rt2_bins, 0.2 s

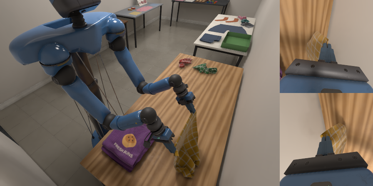R 698 -152 1111, 62 0 -78, -78 1 -62, 2. L 699 138 1112, 62 -1 -78, 78 -1 62, 3. Base. Camera 763 -493 1798, -43 59 -68, 83 56 -4

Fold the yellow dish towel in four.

0 128 128 128 128 128 128 255 128 128 128 128 128 128 255 128 132 128
